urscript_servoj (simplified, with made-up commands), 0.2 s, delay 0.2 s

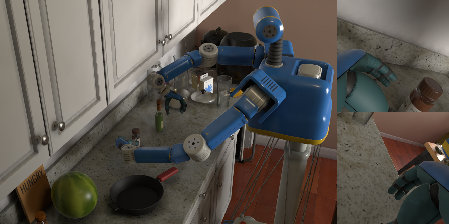R joints 96 8 -95 51 -60 110 21, 522 40 164, 0 0 -100, -79 -61 0, 57, tips 15 11 125, 21 83 126, 4 83 125. L joints 34 43 -29 50 133 -52 -18, 677 258 71, -3 -92 -38, -100 3 1, 64, tips 15 -7 124, 21 -86 126, 4 -86 126. Torso joints 739. Camera -165 1802 1194, 33 -81 -48, -93 -38 0
right: servoj([1.6841, 0.1476, -1.6505, 0.8832, -1.0495, 1.9188, 0.3598])
right: rq_move(105)
right: set_thumb([0.015, 0.011, 0.125])
right: set_index([0.021, 0.083, 0.126])
right: set_middle([0.004, 0.083, 0.125])
left: servoj([0.5991, 0.7580, -0.5097, 0.8729, 2.3281, -0.9015, -0.3062])
left: rq_move(86)
left: set_thumb([0.015, -0.007, 0.124])
left: set_index([0.021, -0.086, 0.126])
left: set_middle([0.004, -0.086, 0.126])
set_torso([0.739])

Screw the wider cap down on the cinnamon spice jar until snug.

right: servoj([1.6838, 0.1497, -1.6507, 0.8854, -1.0497, 1.9180, 0.3598])
right: rq_move(103)
right: set_middle([0.005, 0.083, 0.125])
left: servoj([0.6096, 0.7961, -0.4907, 0.8622, 2.3305, -0.9483, -0.2877])
left: rq_move(89)
left: set_thumb([0.015, -0.008, 0.124])
left: set_index([0.021, -0.085, 0.126])
